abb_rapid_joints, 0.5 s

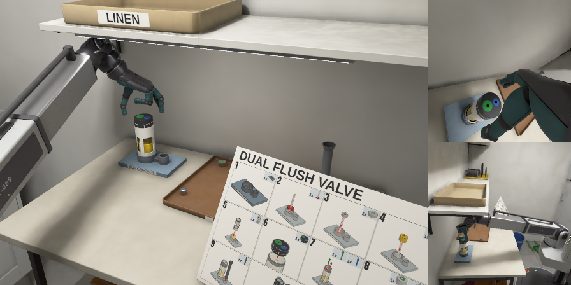R joints -38 104 252 -34 -89 64, 712 395 191, 1 -1 -100, 87 -50 1, 93, tips 15 -10 122, 24 104 119, 7 104 123, -9 32 78, -18 32 70. Torso joints 508. Base. Camera 119 -657 661, 57 69 -44, 76 -65 -1
MoveAbsJ [-38.0,104.5,251.7,-34.3,-88.8,63.9], vmax, fine, tool0;
g_MoveTo 93.1;
Set_thumb [14.8,-10.1,121.8];
Set_index [23.9,103.6,119.1];
Set_middle [6.6,104.3,123.4];
Set_ring [-8.6,31.6,78.3];
Set_little [-18.3,32.1,70.3];
Set_torso [507.9];
Set_base [0.0,0.0,0.0];

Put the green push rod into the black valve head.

MoveAbsJ [-32.2,104.8,244.0,-35.7,-88.0,48.5], vmax, fine, tool0;
g_MoveTo 66.6;
Set_thumb [15.0,7.8,122.0];
Set_index [23.9,88.4,122.7];
Set_middle [6.6,85.7,122.5];
Set_ring [-8.4,31.3,77.3];
Set_little [-17.3,32.2,70.2];
Set_base [-0.1,0.1,0.0];
